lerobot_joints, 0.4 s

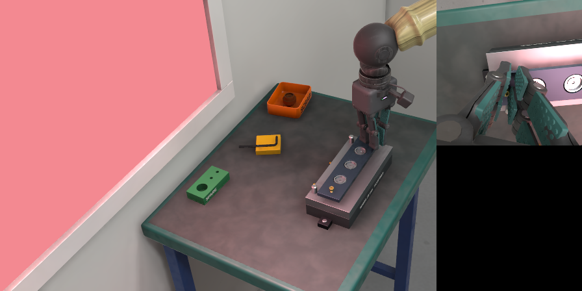R joints 134 29 51 105 125 71 67, 704 -87 889, 0 0 -100, 20 98 0, 9. Torso joints 403. Camera 120 808 1746, 61 -48 -62, -69 -71 -13
{"j1.pos": 134.2, "j2.pos": 29.1, "j3.pos": 51.1, "j4.pos": 104.5, "j5.pos": 125.3, "j6.pos": 70.7, "j7.pos": 67.2, "grip.pos": 8, "t1.pos": 402.6}

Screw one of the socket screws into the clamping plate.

{"j1.pos": 139.8, "j2.pos": 22.5, "j3.pos": 42.1, "j4.pos": 103.1, "j5.pos": 133.6, "j6.pos": 64.5, "j7.pos": 113.2, "grip.pos": 0, "t1.pos": 402.5}
